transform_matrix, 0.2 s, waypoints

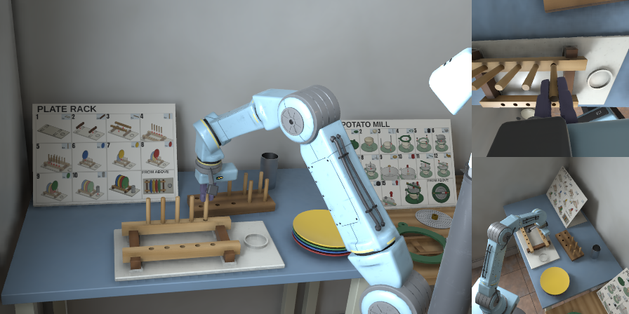R 614 -80 978, 12 -7 -99, -51 -86 0, 10. Camera -153 886 1638, 52 -75 -40, -80 -59 6
matrix: 0.852 -0.509 0.120 0.614 -0.505 -0.861 -0.068 -0.080 0.138 -0.002 -0.990 0.978; gripper: 0.010

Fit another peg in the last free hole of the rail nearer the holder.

matrix: 0.852 -0.509 0.120 0.615 -0.505 -0.861 -0.069 -0.081 0.138 -0.001 -0.990 0.972; gripper: 0.000
